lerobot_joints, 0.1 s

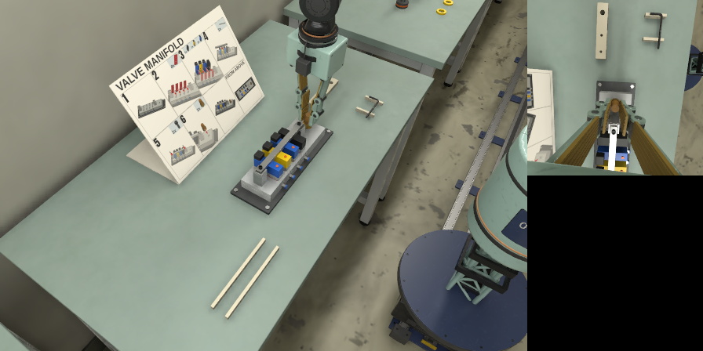R joints 74 34 117 -1 29 -69, 210 -640 969, 0 0 -100, 8 100 0, 21. Torso joints 151. Camera 969 -280 1733, -52 -35 -78, -56 83 0
{"j1.pos": 74.1, "j2.pos": 33.5, "j3.pos": 117.3, "j4.pos": -0.6, "j5.pos": 29.2, "j6.pos": -69.2, "grip.pos": 12, "t1.pos": 151.5}

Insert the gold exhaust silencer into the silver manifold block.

{"j1.pos": 74.1, "j2.pos": 33.6, "j3.pos": 117.2, "j4.pos": -0.5, "j5.pos": 29.3, "j6.pos": -48.4, "grip.pos": 6, "t1.pos": 151.4}
